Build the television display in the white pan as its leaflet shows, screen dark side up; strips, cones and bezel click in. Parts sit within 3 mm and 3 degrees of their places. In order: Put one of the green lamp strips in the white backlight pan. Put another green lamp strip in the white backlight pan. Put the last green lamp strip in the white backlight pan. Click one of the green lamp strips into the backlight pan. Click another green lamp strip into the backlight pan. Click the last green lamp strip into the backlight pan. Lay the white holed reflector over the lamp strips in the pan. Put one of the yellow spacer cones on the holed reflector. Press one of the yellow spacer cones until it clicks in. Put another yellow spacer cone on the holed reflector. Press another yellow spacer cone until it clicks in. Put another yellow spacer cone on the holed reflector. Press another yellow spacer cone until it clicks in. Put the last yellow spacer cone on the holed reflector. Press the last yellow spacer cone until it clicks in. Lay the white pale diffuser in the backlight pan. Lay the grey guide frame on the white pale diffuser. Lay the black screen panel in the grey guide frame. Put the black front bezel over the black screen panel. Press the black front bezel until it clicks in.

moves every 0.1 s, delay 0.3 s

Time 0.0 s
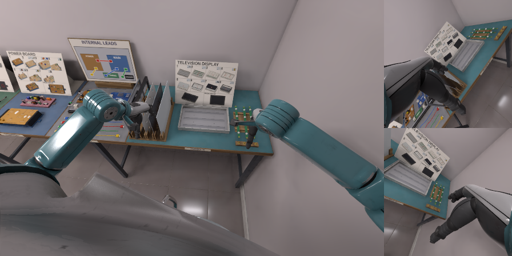C553 R554616333500600500538500592096t515488623i521606624m504606625e597578259 L454623348500600500462500408096t515512623i521394624m504394625e399595273 E522553

hold
B503501503
B509502509
B518504518
B527506528
B536508536
B543510543
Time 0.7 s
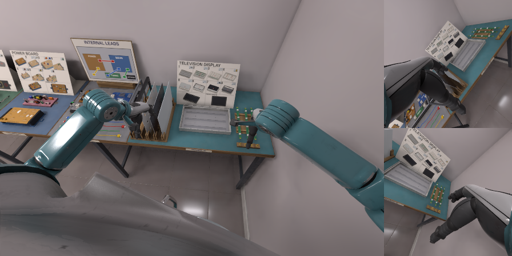C553 R554616333500600500538500592096t515488623i521606624m504606625e597578258 L454623349500600500462500408096t515512623i521394624m504394625e400595274 E522553

B549512550
B554514556
B559515561
B562516564
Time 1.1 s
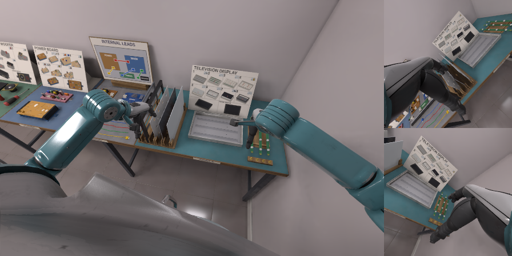C553 R554616333500600500538500592096t515488623i521606624m504606625e597578255 L454623348500600500462500408096t515512623i521394624m504394625e399595272 E522553

B564517566
B565517567
B564517566
B562517564
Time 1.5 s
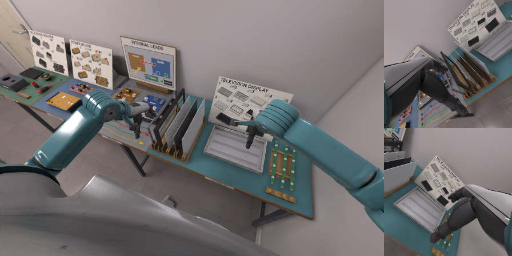C553 R554616333500600500538500592096t515488623i521606624m504606625e597578253 L454623348500600500462500408096t515512623i521394624m504394625e399595272 E522553

B560516562
B556514558
B550512552
B544511545
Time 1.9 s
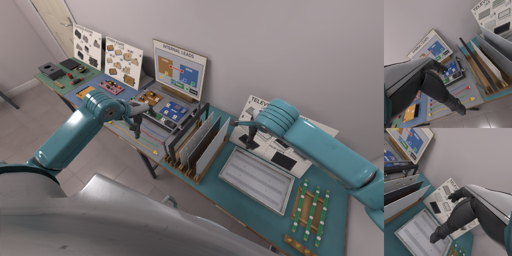C553 R554616333500600500538500592096t515488623i521606624m504606625e597578253 L454623348500600500462500408096t515512623i521394624m504394625e399595272 E522553

B537509538
B530507530
B521504522
B512502513
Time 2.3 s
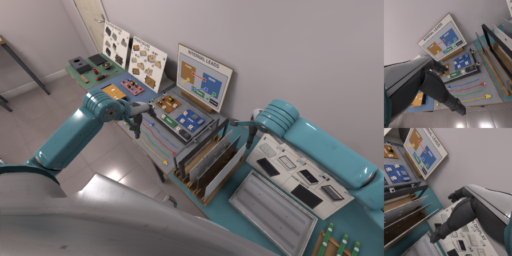C553 R554616333500600500538500592096t515488623i521606624m504606625e597578255 L454623348500600500462500408096t515512623i521394624m504394625e399595272 E522553

hold
hold
hold
hold
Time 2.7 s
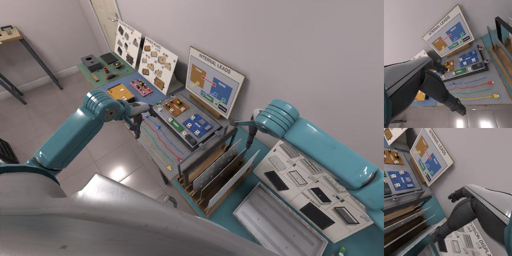C553 R554616333500600500538500592096t515488623i521606624m504606625e597578258 L454623348500600500462500408096t515512623i521394624m504394625e399595272 E522553

hold
R500501501 L500501501
R500505499e506494504 L500505499e499504501
R500513499e511493508 L500513499e497511501
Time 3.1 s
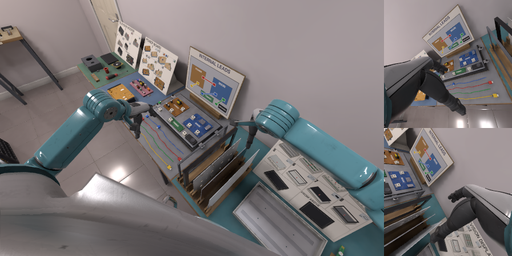C553 R554616333500600500538500592096t515488623i521606624m504606625e597578259 L454623348500600500462500408096t515512623i521394624m504394625e399595273 E522553

R500521500e510498508 L500521500e497517501
R500526501e507504507 L500526501e498519500
R500524501e505507506 L500525501e498519500
R500522500e504509505 L500522500e498519501
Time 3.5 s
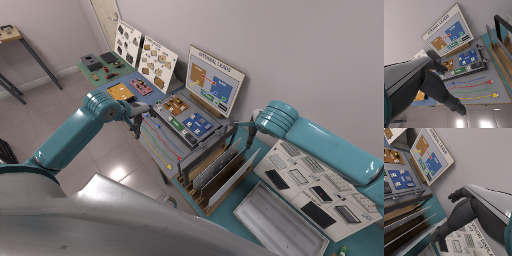C553 R554616333500600500538500592096t515488623i521606624m504606625e599573261 L454623348500600500462500408096t515512623i521394624m504394625e399593273 E522553

R500521499e504510504 L500521499e498519501
R500520500e504511504 L500520500e498519501
R500520500e503511504 L500520500e499519501
R500519500e503509505 L500519500e498518501
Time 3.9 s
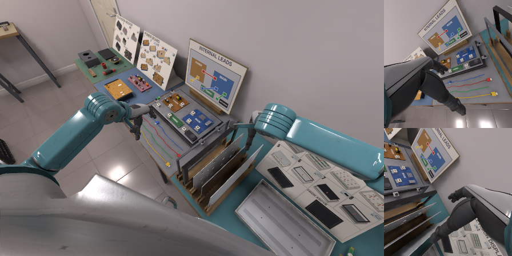C553 R554618332500600500538500592096t515488623i521606624m504606625e601567263 L454625348500600500462500408096t515512623i521394624m504394625e398592273 E522553

R500515500e504507506 L500515500e497517503
Re503501505 L500507500e497511504
hold
hold
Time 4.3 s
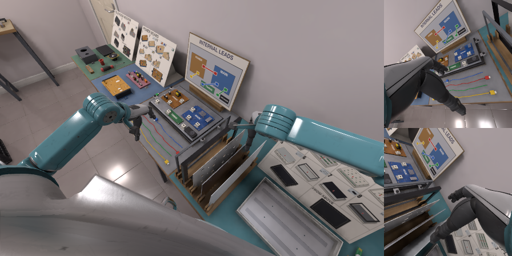C553 R553617332500600500538500592096t515488623i521606624m504606625e602562264 L454624347500600500462500408096t515512623i521394624m504394625e396591272 E522553

hold
hold
E499500
E486497
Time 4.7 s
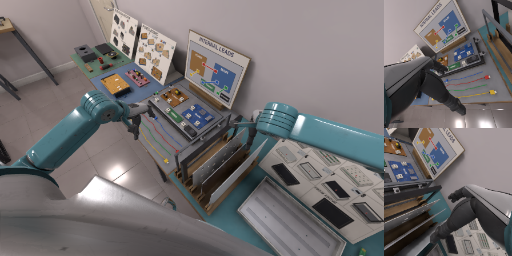C553 R553615331500600500538500592096t515488623i521606624m504606625e603560265 L454622347500600500462500408096t515512623i521394624m504394625e396592273 E522553

E459492
E425486
E397481
E383478
E387478
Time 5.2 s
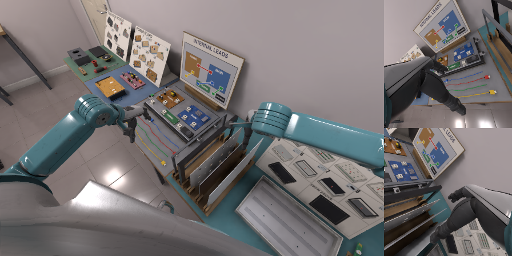C552 R547616334500600500533500595096t515488623i521606624m504606625e601560271 L447623343500600500468500405096t515512623i521394624m504394625e393592266 E519552

E408482
E441489
hold
hold
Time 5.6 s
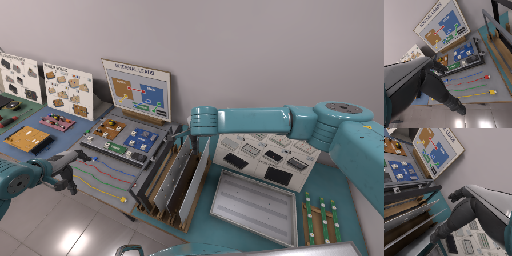C547 R495617343500600500486500599096t515488623i521606624m504606625e572562311 L401625306500600500514500401096t515512623i521394624m504394625e389594213 E492547

hold
hold
hold
hold
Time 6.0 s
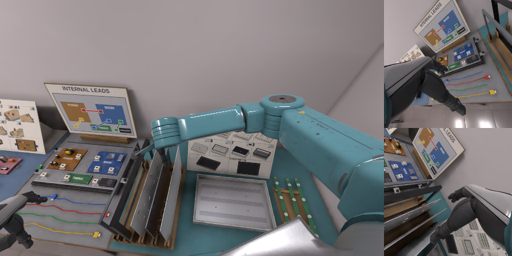C545 R472618339500600500466500594096t515488623i521606624m504606625e554563324 L388625284500600500534500406096t515512623i521394624m504394625e395594190 E480545

hold
Ri499500500m500495500
Ri497500500m500471496
Ri495500500m501446477
Ri495500500m502446460
Rm502467455
Rm501488470
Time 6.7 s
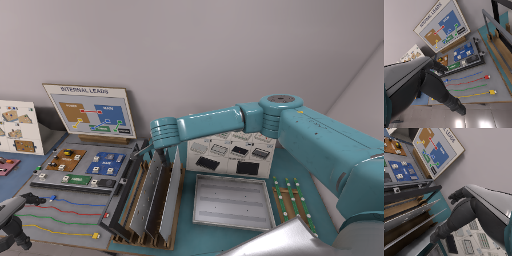C545 R472618339500600500466500594094t515488623i519606624m504589624e553563324 L388625283500600500534500406096t515512623i521394624m504394625e395594190 E480545

Rm500499488
Rm500499496
hold
R505500500t500505502i500489502
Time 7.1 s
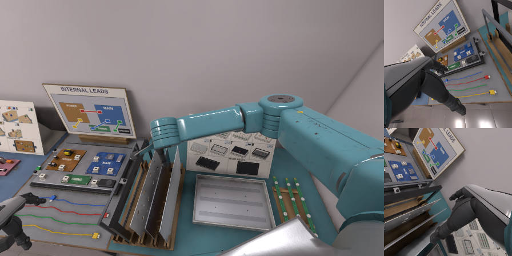C545 R472618339500600500466500594072t515488623i515605624m506544577e554563324 L388625283500600500534500406096t515512623i521394624m504394625e395594190 E480545

R515501498t500511501i500484500m500500499
R527501496t500511501i500484497
R538501495t500511500i500488490
R547501494500501500500t500509496i501489484
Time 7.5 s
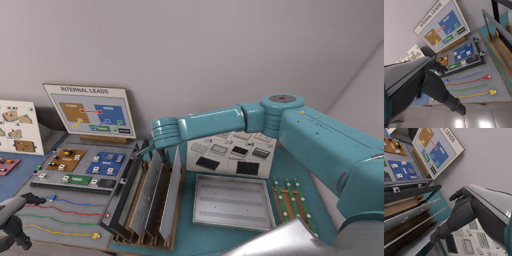C545 R474618339500600500466500594067t515490624i515600625m506543575e554563324 L388625283500600500534500406096t515512623i521394624m504394625e395594190 E480545

R554502493t500511489i501489486
R558502493t500513483i501490492
R560502493t501510486i501490498
R560502492499501499500t501511491i501495500
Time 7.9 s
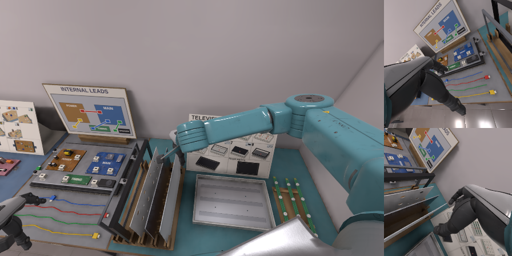C545 R491619337500600500467500594042t516505623i516580612m506544574e570562323 L388625283500600500534500406096t515512623i521394624m504394625e395594190 E480545

R559502492t501510497i500496500
R554501493t500502499i501496499
R548501494500501500500t500507498i502489496m500500497
R538501495t500501500i500499500m501500500
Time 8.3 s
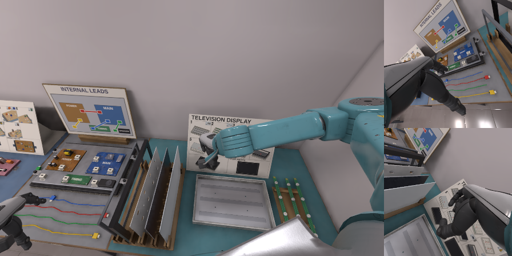C545 R517619333500600500468500595023t517519607i517570608m506544574e595558314 L388625283500600500534500406096t515512623i521394624m504394625e395594190 E480545

R527501497i499503501m500500501
R516501498t501501501
Rt500501500
hold
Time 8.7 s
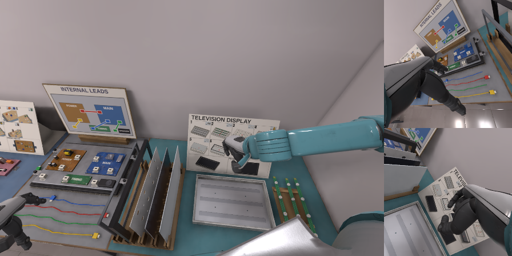C545 R536620331500600500468500595014t517525606i518564606m506544573e613552299 L388625283500600500534500406096t515512623i521394624m504394625e395594190 E480545

R500500501
hold
R500500500
R498501499499501501500
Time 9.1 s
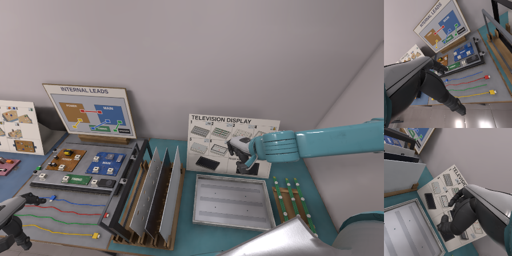C545 R539620330500600500468500595016t517525607i517569608m506544575e617550296 L388625283500600500534500406096t515512623i521394624m504394625e395594190 E480545

R495502496496503504500
R493503493494505507500
R490503490491507510500
R486504487488510512500
R483504485485512515500
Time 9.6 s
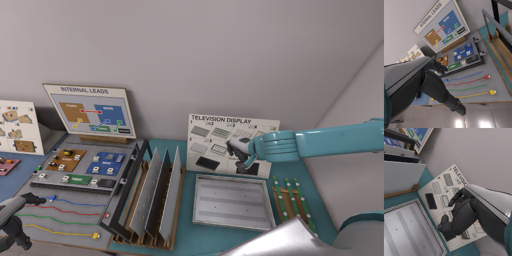C545 R538620330497600497470502595016t517525606i517569608m506544575e616550296 L388625283500600500534500406096t515512623i521394624m504394625e395594190 E480545

R481502483483515517500
R479500482480518519500
R477498481476520520500e500507498
R475495482473523521500e501509497
